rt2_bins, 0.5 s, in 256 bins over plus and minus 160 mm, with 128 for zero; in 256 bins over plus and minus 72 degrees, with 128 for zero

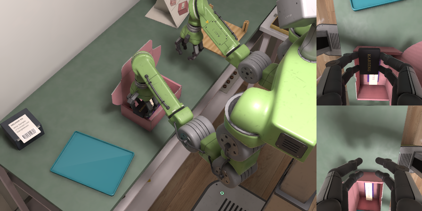R 523 -271 151, 10 0 -99, -99 -1 -10, 30, tips 19 -23 146, 18 23 147, -18 23 147, -18 -23 147. L 518 63 114, 0 1 -100, 100 1 0, 43, tips 19 29 146, 18 -30 146, -18 -30 146, -18 30 146. Base. Camera -34 810 1365, 33 -51 -80, -82 -57 3

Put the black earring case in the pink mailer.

0 128 127 128 128 128 128 195 128 128 128 128 128 128 128 128 128 128 128 128 146 55 116 128 128 128 197 128 128 128 128 128 128 128 128 128 128 128 128 128 128 128
